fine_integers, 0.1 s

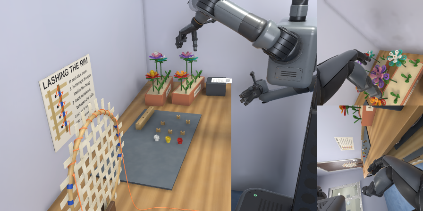R 218 -57 941, -34 83 44, 64 55 -53, 50, tips 17 13 124, 27 79 125, 6 80 125, -16 80 121. L 581 -96 1139, 8 13 -99, -96 29 -4, 95, tips 17 9 123, 29 -103 124, 6 -101 125, -13 -41 66. Base. Camera -25 1328 1491, 45 -79 -41, -88 -47 -5
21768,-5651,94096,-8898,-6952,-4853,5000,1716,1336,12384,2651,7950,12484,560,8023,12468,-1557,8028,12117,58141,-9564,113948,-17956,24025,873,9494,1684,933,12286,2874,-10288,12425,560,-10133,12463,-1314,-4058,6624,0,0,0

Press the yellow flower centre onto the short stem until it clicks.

21742,-5677,94099,-8893,-6959,-4858,5028,1722,1280,12382,2656,7904,12484,560,8066,12468,-1589,7984,12113,57935,-7913,114658,-19577,22685,1500,7523,1681,-194,12333,2772,-8964,12469,560,-9009,12459,-1325,-4057,6635,3,-1,0
